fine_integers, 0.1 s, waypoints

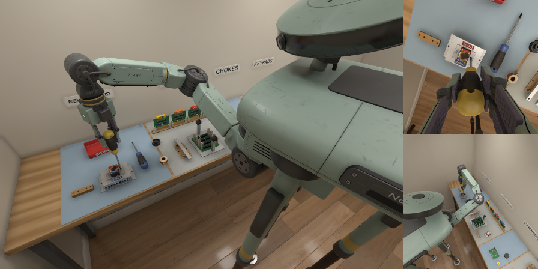R 628 290 203, 0 0 -100, 17 -99 0, 31. Base. Camera 66 419 637, 53 -56 -64, -71 -70 3
62779,29013,20291,31266,2673,33,3052,0,0,0

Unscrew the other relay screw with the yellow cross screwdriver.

62906,29011,20180,28394,13367,25,0,31,-2,6
